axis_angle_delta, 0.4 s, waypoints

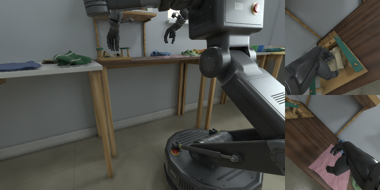R 499 -40 902, 14 3 -99, 97 21 14, 47, tips 15 16 124, 24 78 125, 6 78 125, -10 40 66, -21 39 60. L 536 380 858, 0 0 -100, -100 -1 0, 46, tips 15 -17 125, 21 -78 125, 4 -77 125, -12 -78 122, -28 -80 110. Base. Camera -452 625 848, 87 -38 -32, -41 -91 -3

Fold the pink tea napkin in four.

right position: 0.0 0.0 0.0; gripper: 4.7; thumb: 0.0 0.0 0.0; ring: 0.0 0.0 0.0; little: 0.0 0.0 0.0
left position: 0.0 -1.5 6.1; rotation: -0.41 0.85 -0.34 0.1; gripper: 4.7; thumb: 0.0 0.1 0.0; index: 0.0 -0.1 0.0; middle: 0.0 0.0 0.0; ring: 0.0 0.0 0.0; little: 0.0 0.0 0.0
base: 0.0 0.0 0.0
